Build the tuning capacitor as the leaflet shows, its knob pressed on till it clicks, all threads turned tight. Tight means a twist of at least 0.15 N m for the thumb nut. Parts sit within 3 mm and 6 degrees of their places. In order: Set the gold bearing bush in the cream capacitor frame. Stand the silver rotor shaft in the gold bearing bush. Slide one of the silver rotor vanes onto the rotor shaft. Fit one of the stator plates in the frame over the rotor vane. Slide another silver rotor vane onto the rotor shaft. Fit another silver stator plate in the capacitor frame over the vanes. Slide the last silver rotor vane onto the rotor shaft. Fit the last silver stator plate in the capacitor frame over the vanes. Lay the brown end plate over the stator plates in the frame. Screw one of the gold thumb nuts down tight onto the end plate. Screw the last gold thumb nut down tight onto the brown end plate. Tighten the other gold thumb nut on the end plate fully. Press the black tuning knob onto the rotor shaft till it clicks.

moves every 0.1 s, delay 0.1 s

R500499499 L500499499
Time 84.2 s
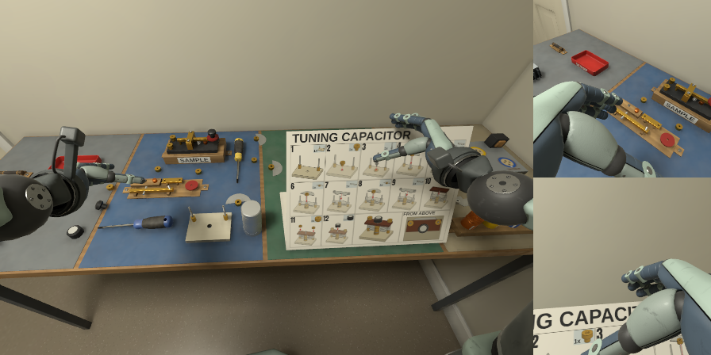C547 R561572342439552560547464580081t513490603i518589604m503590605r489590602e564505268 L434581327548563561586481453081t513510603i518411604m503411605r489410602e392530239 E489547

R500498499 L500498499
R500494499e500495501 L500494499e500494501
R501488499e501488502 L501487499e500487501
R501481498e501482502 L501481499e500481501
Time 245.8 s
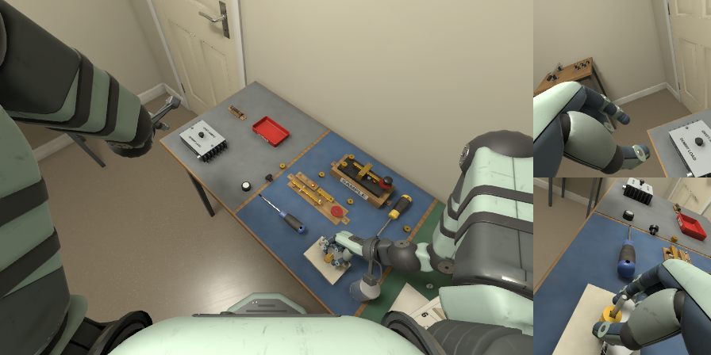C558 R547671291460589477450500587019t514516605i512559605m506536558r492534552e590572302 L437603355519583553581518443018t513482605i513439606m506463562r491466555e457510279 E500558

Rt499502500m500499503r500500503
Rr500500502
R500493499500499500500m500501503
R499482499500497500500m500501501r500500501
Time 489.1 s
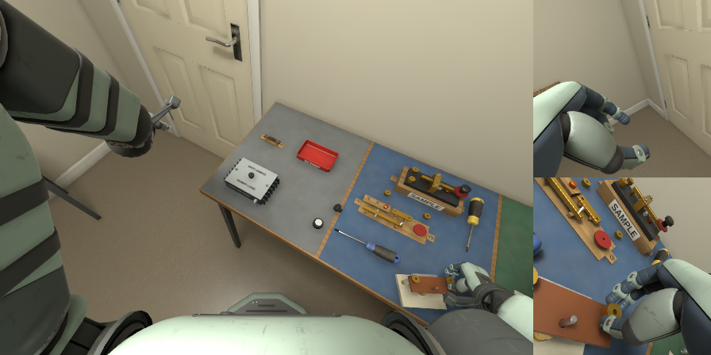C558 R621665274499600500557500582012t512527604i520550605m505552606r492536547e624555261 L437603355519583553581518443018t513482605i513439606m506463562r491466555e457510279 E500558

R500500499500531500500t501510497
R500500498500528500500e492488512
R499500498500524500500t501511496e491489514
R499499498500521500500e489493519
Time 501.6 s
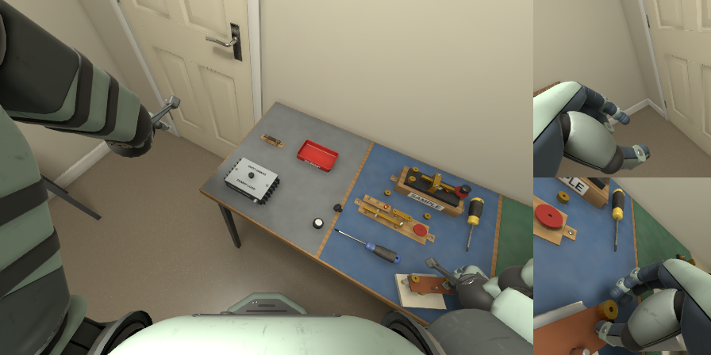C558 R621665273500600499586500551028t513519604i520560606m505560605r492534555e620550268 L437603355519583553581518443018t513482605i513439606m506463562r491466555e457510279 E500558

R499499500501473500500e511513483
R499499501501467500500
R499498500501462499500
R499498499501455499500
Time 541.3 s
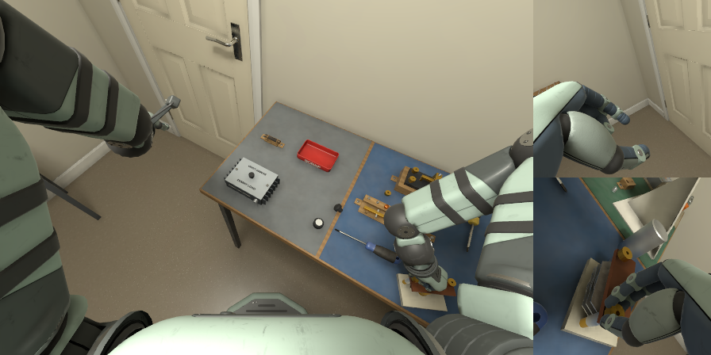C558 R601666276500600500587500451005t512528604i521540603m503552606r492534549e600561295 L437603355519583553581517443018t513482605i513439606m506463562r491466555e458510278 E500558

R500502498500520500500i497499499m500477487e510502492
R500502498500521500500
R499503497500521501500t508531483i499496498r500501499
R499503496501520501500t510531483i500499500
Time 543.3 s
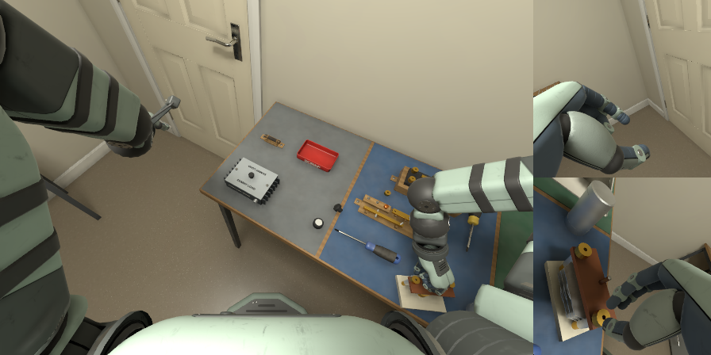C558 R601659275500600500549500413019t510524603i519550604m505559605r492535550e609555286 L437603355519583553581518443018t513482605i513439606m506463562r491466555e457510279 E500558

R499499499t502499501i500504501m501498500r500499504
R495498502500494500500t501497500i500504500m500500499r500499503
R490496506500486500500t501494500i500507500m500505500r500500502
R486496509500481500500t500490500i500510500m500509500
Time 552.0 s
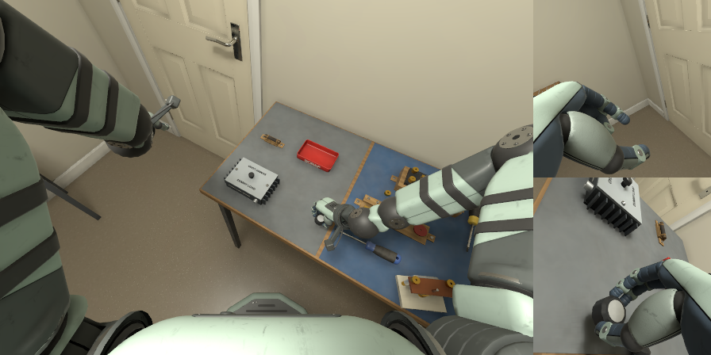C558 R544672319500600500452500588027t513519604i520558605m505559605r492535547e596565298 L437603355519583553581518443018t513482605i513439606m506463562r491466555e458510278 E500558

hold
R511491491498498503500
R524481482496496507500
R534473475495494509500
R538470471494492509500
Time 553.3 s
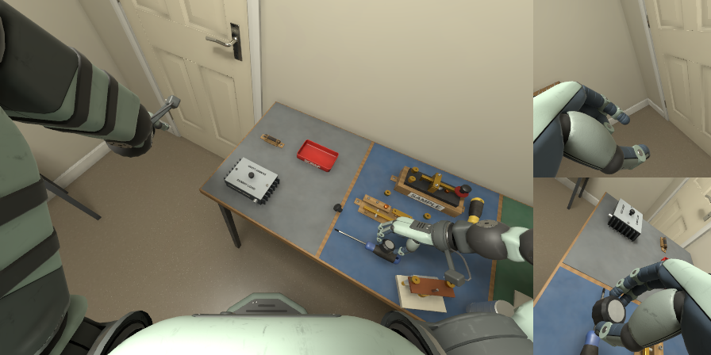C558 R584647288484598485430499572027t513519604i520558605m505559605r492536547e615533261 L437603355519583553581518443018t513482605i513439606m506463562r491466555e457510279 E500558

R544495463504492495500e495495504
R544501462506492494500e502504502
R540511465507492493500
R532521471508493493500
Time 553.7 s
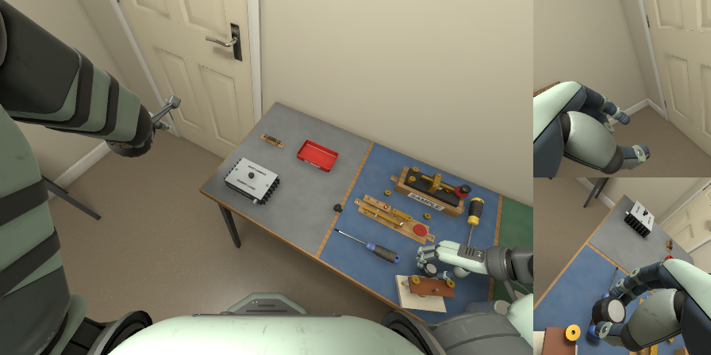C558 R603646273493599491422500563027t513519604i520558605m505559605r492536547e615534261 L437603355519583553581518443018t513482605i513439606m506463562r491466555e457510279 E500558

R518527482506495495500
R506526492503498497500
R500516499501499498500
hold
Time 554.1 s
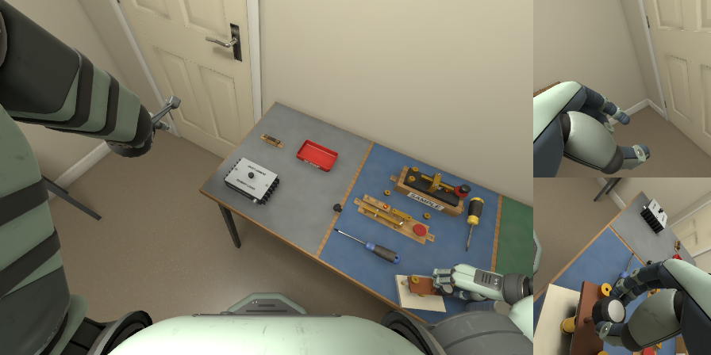C558 R609657268499600498419500558027t513519604i520558605m505559605r492536547e620543258 L437603355519583553581518443018t513482605i513439606m506463562r491466555e457510279 E500558

hold
hold
hold
hold
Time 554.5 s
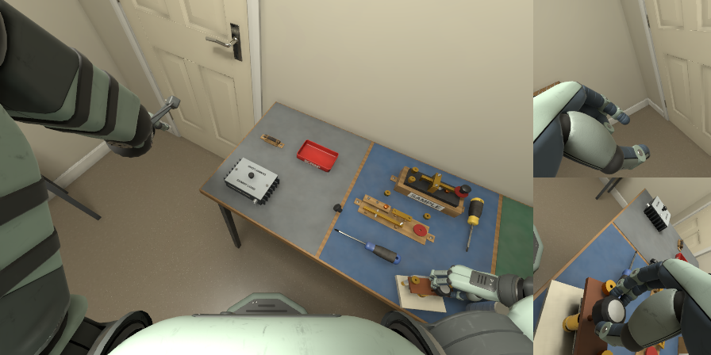C558 R610657268500600498419501558027t513519604i520558605m505559605r492536547e621543258 L437603355519583553581517443018t513482605i513439606m506463562r491466555e457510279 E500558

R499502499501501500500
R498505498
R498505498
R498503499
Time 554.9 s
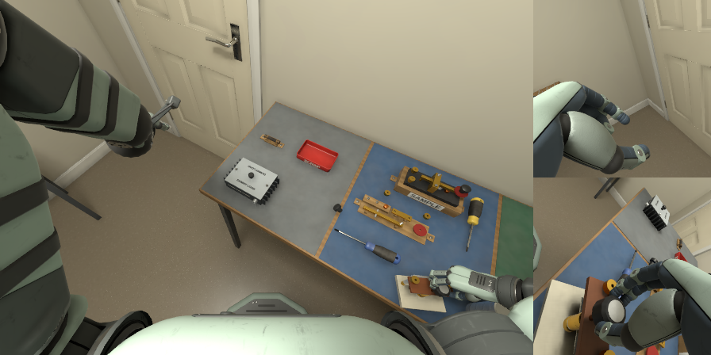C558 R610658268499600499419500559027t513519604i520558605m505559605r492536547e622545257 L437603355519583553581518443018t513482605i513439606m506463562r491466555e457510279 E500558

R498502500
hold
R499501499
R500501497
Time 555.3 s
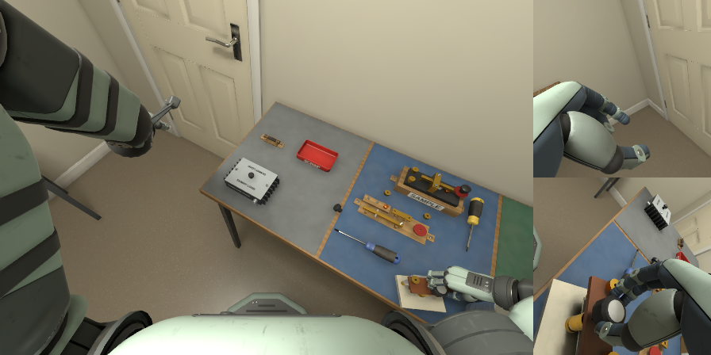C558 R609659268499600499419500559027t513519604i520558605m505559605r492536547e622546257 L437603355519583553581518443018t513482605i513439606m506463562r491466555e457510279 E500558

R500501498
R499501499
R499501499500500501500
R499500499
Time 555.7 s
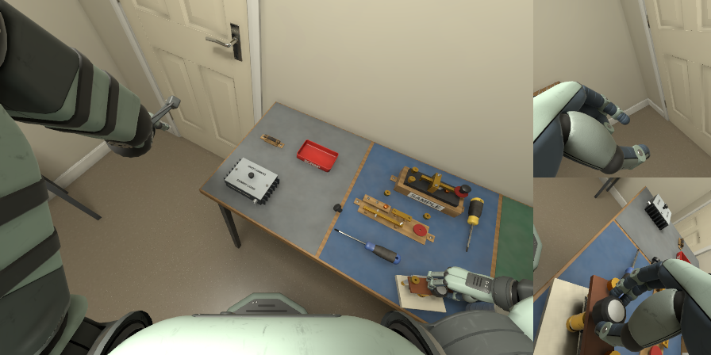C558 R609660268499600499419500559027t513519604i520558605m505559605r492536547e622546257 L437603355519583553581518443018t513482605i513439606m506463562r491466555e457510279 E500558

hold
hold
hold
hold
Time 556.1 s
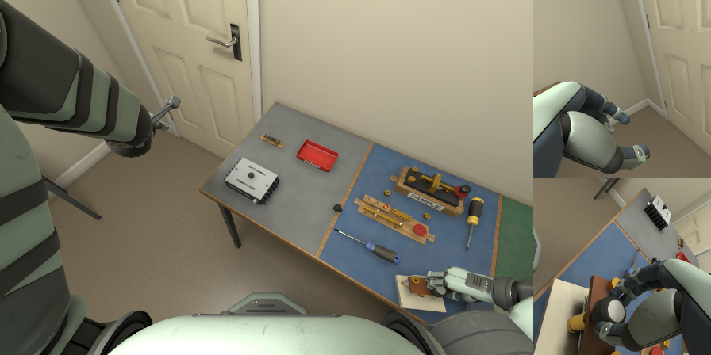C558 R609660268498600499419499559027t513519604i520558605m505559605r492536547e622547257 L437603355519583553581518443018t513482605i513439606m506463562r491466555e457510279 E500558

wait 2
R498501499
R498502499
R499503498
R499502498
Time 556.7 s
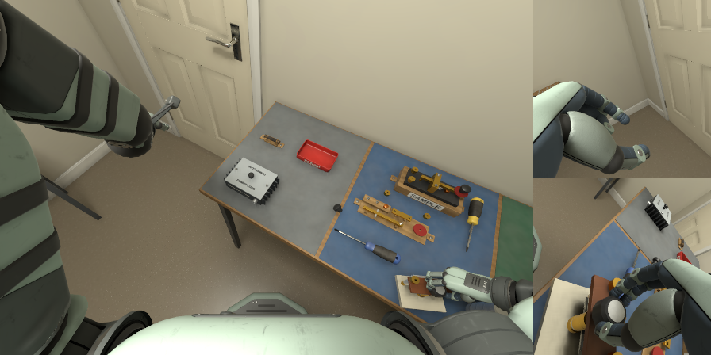C558 R609661268498600499419499559027t512519604i520558605m505559605r492536547e623547257 L437603355519583553581518443018t513482605i513439606m506463562r491466555e457510279 E500558

R499501499
hold
hold
hold
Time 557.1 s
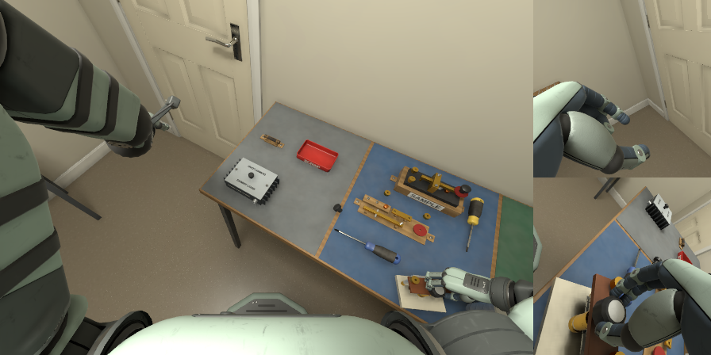C558 R609662268498600499419499559027t512519604i520558605m505559605r492536547e623548257 L437603355519583553581518443018t513482605i513439606m506463562r491466555e457510279 E500558

Rt502524493i499488497m499488496r500500501
R499500499t504535485i498482494m499482492
R499502499t504537484i498481493m499481492
R499504499t505538483i497481493m500480492
R499506499i497481493m501481492r500500499
R499508499
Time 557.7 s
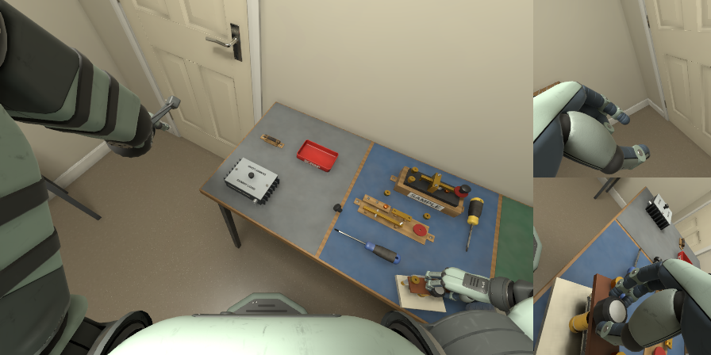C558 R609662268498600499419499559025t512519604i520557605m504558605r492536547e624548257 L437603355519583553581518443018t513482605i513439606m506463562r491466555e457510279 E500558

R499509499t505538482
R500510498
R500511498
R500512497
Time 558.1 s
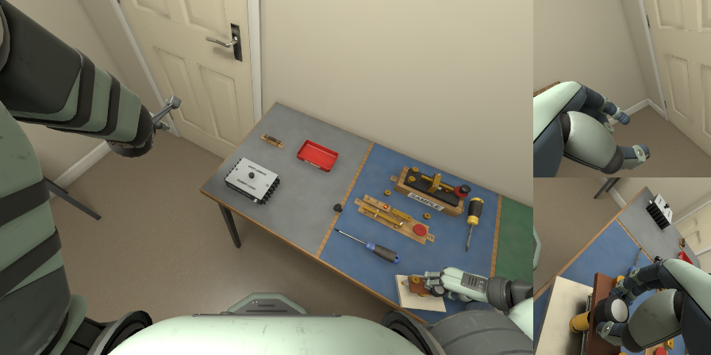C558 R610664269498600500419499559024t511519604i520556604m506557604r492536547e624550257 L438603355519583553581518443018t513482605i513439606m506463562r491466555e458510280 E500558

hold
R500510497
hold
hold
R500506497t506533487i498487496m499486495
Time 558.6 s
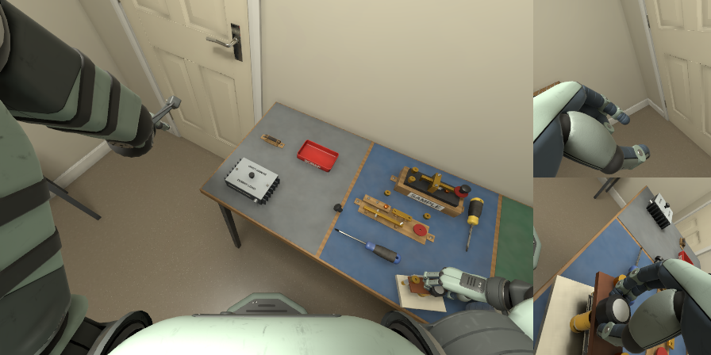C558 R610664269498600500419499559024t510519604i520556604m506556604r492536547e625550256 L438603355519583553581517443018t513482605i513439606m506463562r491466555e458510280 E500558

R500503497t505528490i498489497m499488496
R499500497t504525492i499490498m499490497
R499498497t504522494i499491498m500491498
Rt504520495i499492498
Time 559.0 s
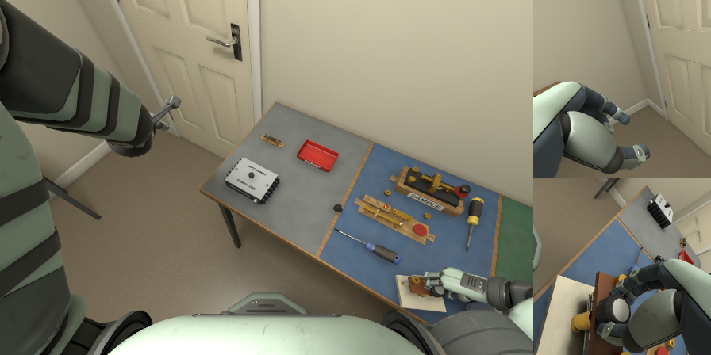C558 R609664268498600499419499559025t510519604i520557605m505557605r492536547e624549256 L437603355519583553581518443018t513482605i513439606m506463562r491466555e457510279 E500558

Rt504519495m500491497
R499499498500500499500t503518495i498492498
Rt503517495m500492497
Rt503517496i499493498
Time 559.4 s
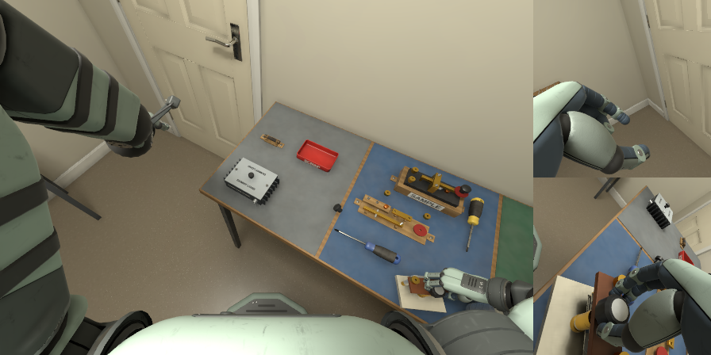C558 R609664268499600499419499559025t511519604i520557605m505557605r492536547e623549256 L437603355519583553581518443018t513482605i513439606m506463562r491466555e457510279 E500558

R499499498t503514497i499494499m500493498
R499497498t502512498i499495499m500494499
R499495498t502510498i499496499m500495499
R499494498t502508499i499497500m500496499
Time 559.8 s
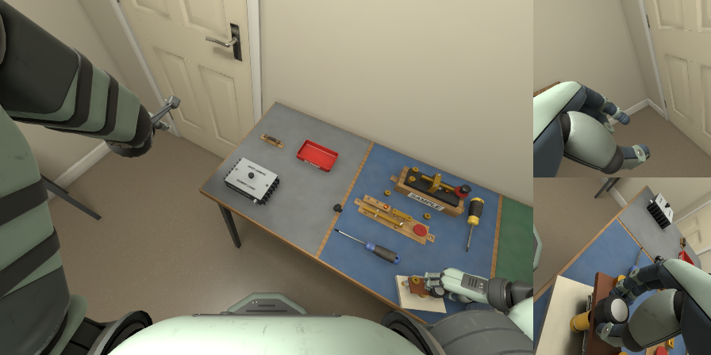C558 R609663268499600499419499559026t511519605i520557605m505558605r492536547e623549256 L437603355519583553581518443018t513482605i513439606m506463562r491466555e457510279 E500558

R499493498r500500501
Rt501507499i500497500m500497499r500500502
Rt500506499i500497499
Rr500499502
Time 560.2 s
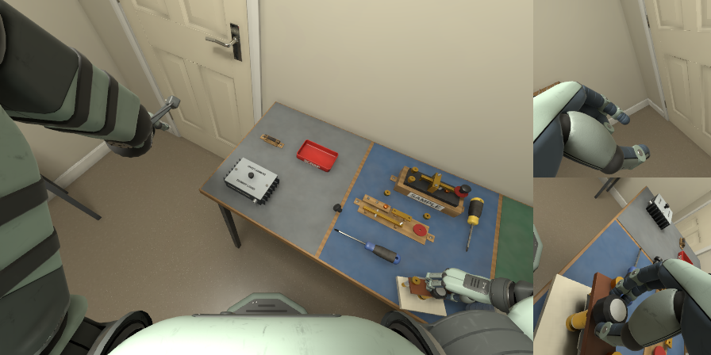C558 R609662267499600499419500559027t512518605i520558606m505558605r492536548e623548257 L437603355519583553581518443018t513482605i513439606m506463562r491466555e457510279 E500558

Rr500499502
Rt499506499i499498499
R498499500m500497499
R498501500t499505499r500500501
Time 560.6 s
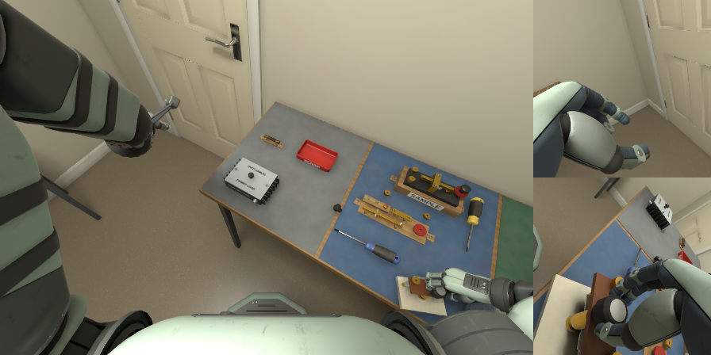C558 R609662268499600499419500559027t511518605i520558605m505558605r492535550e623548257 L437603355519583553581518443018t513482605i513439606m506463562r491466555e457510279 E500558

R499502499
R499503499
Rm500498499r500500501
R500501500
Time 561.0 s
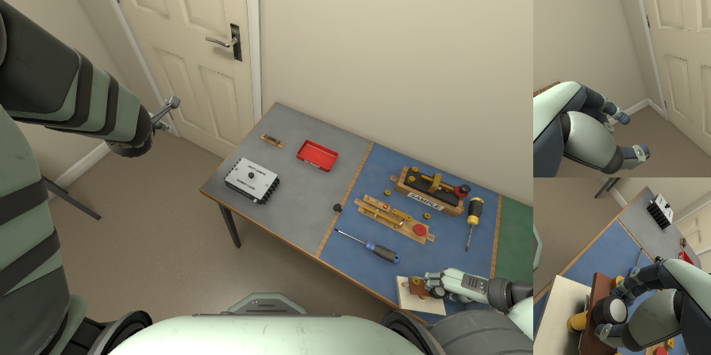C558 R609663268499600499419500559028t511517605i520557605m505557605r492535551e623549257 L437603355519583553581518443018t513482605i513439606m506463562r491466555e457510279 E500558

Ri500499500
hold
Rt500507499i500498500
R499499500500505500500t500509498i500497499m500497499r500500499
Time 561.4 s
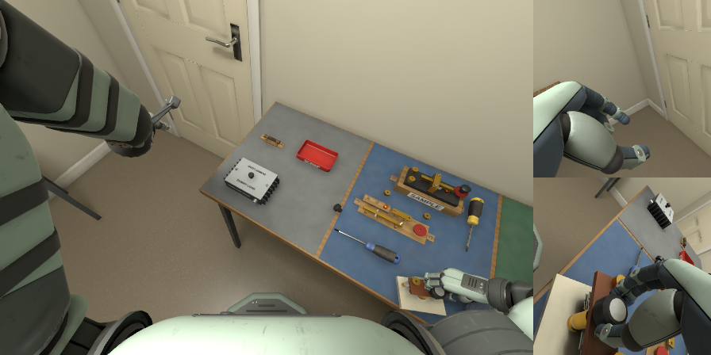C558 R609663268499600499419500559027t511518605i520558605m505557605r492535551e623549257 L437603355519583553581518443018t513482605i513439606m506463562r491466555e457510279 E500558

R499499500500510500500t500510498r500500498
R499499499500509500500
Rr500501498
Ri499496500
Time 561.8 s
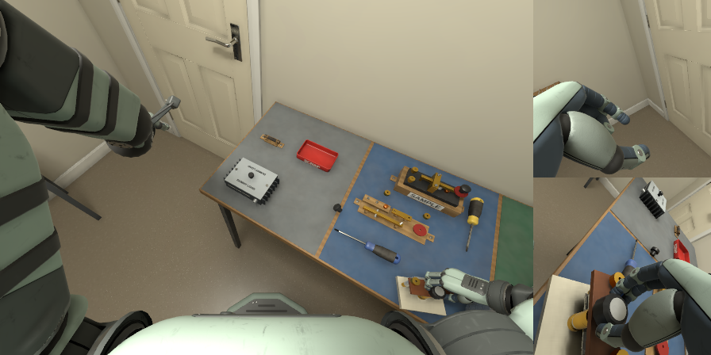C558 R609663268499600499426500567026t511518605i520558605m505557605r492535549e624549256 L437603355519583553581518443018t513482605i513439606m506463562r491466555e457510279 E500558

Rt500508499i499497500
Rt500507499
Rt500503500i500499500m500499500
Rt500501500i500500499m500501500
Rt500500499i500501500
Rt500500499i500502500m500501500
Rt500499500m500501500
Rt500498500i500503500m500503500
Rt501495500i500506500m500507500r500499502
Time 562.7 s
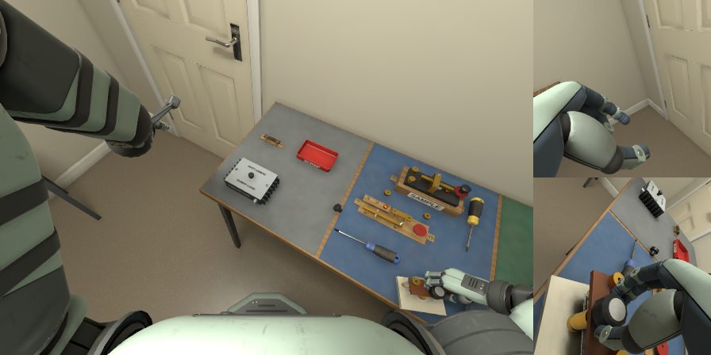C558 R609663268499600499425500567032t511515605i520560605m506559605r492536549e624549255 L437603355519583553581518443018t513482605i513439606m506463562r491466555e457510279 E500558

Rt501493500i500508500m500509500r500499504
Rt501495500r500499504
Rt501498500i500504500m500504500r500499504
Rr500499503
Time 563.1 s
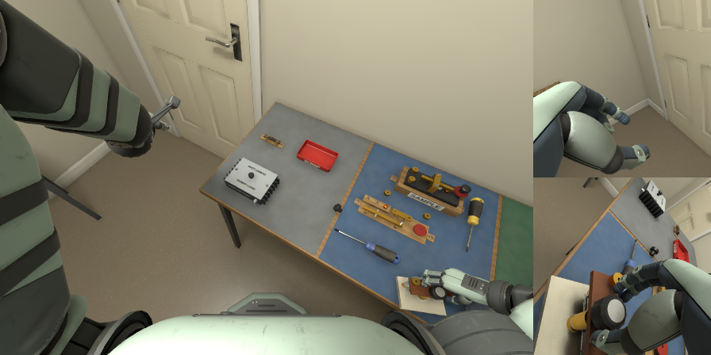C558 R609663268499600499425500567045t512510604i520568605m506568605r492534553e624549255 L437603355519583553581518443018t513482605i513439606m506463562r491466555e457510279 E500558

Rm500501500
R499495499
R499490499r500500501
R499485499
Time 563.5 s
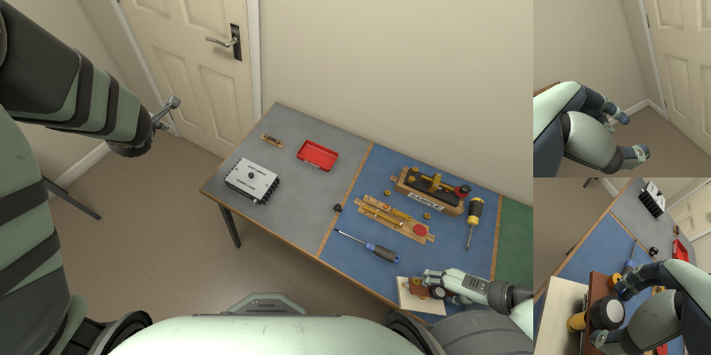C558 R609662268499600499425500567046t512510604i520568605m506568605r492534555e623548256 L437603355519583553581518443018t513482605i513439606m506463562r491466555e457510279 E500558

R498483499
R498487499
hold
hold
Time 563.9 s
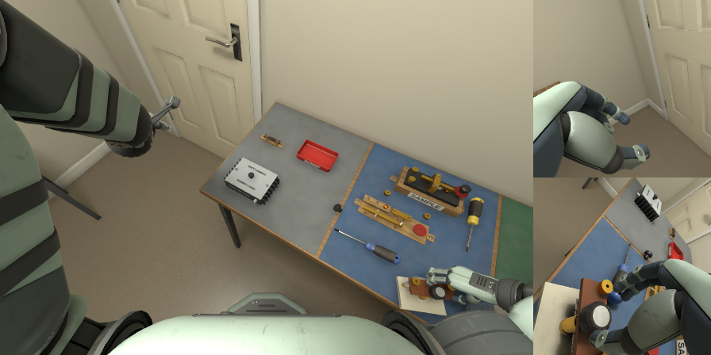C558 R609657268499600499425500567046t512510604i520568605m506568605r492534556e621544258 L437603355519583553581518443018t513482605i513439606m506463562r491466555e457510279 E500558

R500499499
hold
R499489499e496491498
R498477499
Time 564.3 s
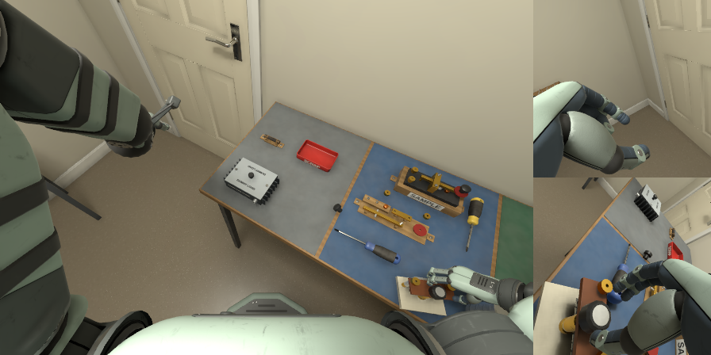C558 R609655268499600499425500567046t512510604i520568605m506568605r492534556e620542257 L437603355519583553581518443018t513482605i513439606m506463562r491466555e457510279 E500558

R494469498498500502500
R489467495494500505500
R482471492491500509500
R477477490489500510500
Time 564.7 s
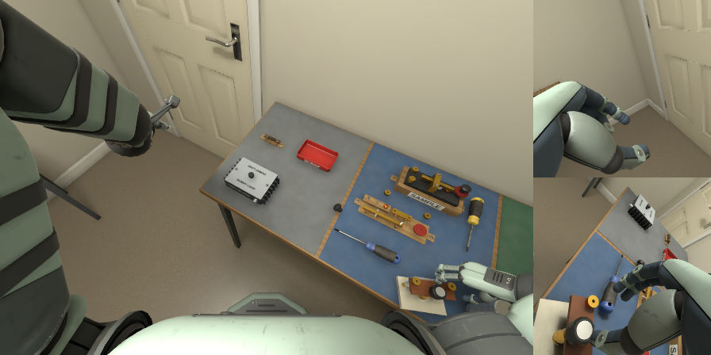C558 R607644267494600494425500567046t512510604i520568605m506568605r492534556e616534260 L437603355519583553581518443018t513482605i513439606m506463562r491466555e457510279 E500558

R473482488488500511500
R471485487488500511500
R471487487488500511500
R473488488489500510500
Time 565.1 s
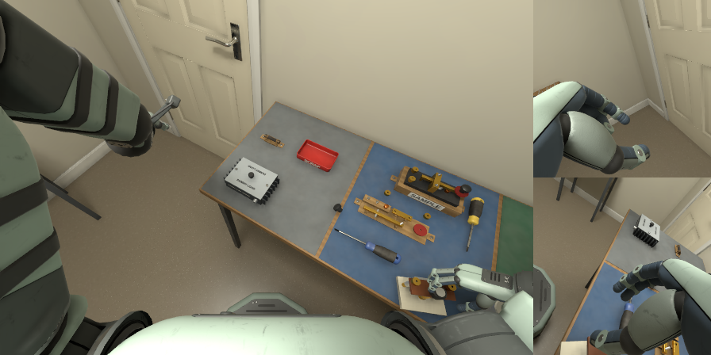C558 R593636261477594475426500567046t512510604i520568605m506568605r492534556e609528265 L437603355519583553581518443018t513482605i513439606m506463562r491466555e457510279 E500558

R482492492493500507500
R492497496497500503500
hold
hold
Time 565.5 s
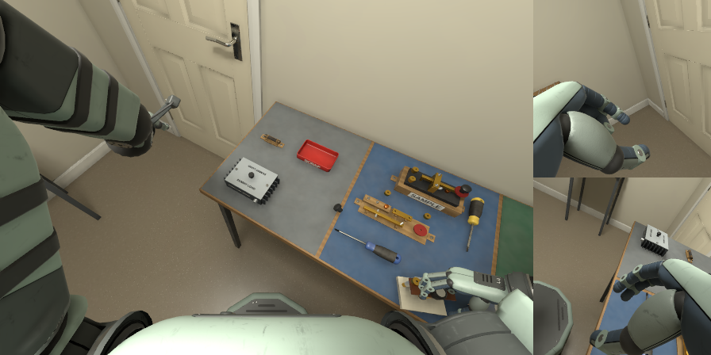C558 R589634259472591469426500567046t512510604i520568605m506568605r492534556e608527266 L437603355519583553581518443018t513482605i513439606m506463562r491466555e457510279 E500558

R499499499
hold
hold
hold
hold
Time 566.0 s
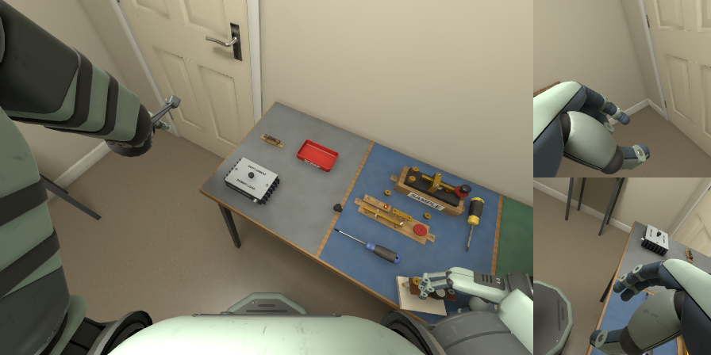C558 R589634259472591469426500567046t512510604i520568605m506568605r492534556e608527266 L437603355519583553581518443018t513482605i513439606m506463562r491466555e457510279 E500558

hold
hold
hold
hold
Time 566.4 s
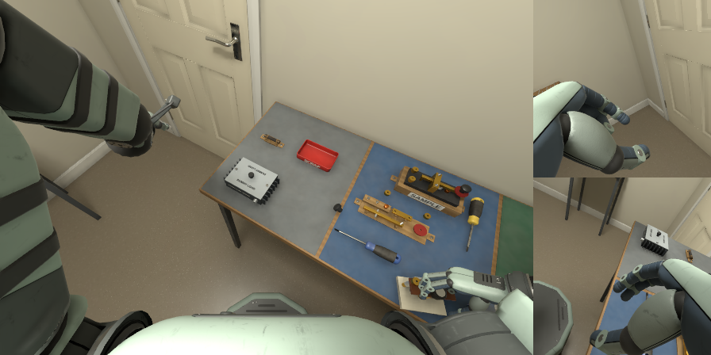C558 R589634259472591469426500567046t512510604i520568605m506568605r492534556e608527266 L437603355519583553581518443018t513482605i513439606m506463562r491466555e457510279 E500558

hold
hold
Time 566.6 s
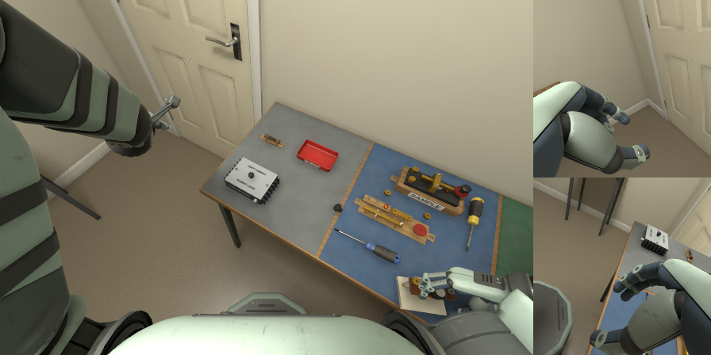C558 R589634259472591469426500567046t512510604i520568605m506568605r492534556e608527266 L437603355519583553581518443018t513482605i513439606m506463562r491466555e457510279 E500558

hold
hold
hold
hold
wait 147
done
